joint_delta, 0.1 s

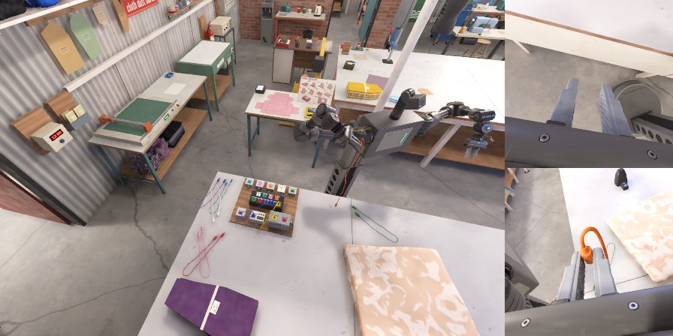R joints 77 105 -6 118 -78 63 97, 257 -421 1561, 51 70 -50, 81 -59 0, 12. L joints 100 107 -74 127 -80 18 86, 335 523 1268, 46 -27 -85, -50 -87 0, 27. Torso joints 936. Base. Camera 975 -1215 2391, -64 17 -75, 26 96 -1

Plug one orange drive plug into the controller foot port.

R500500500500500500500488 B500500500
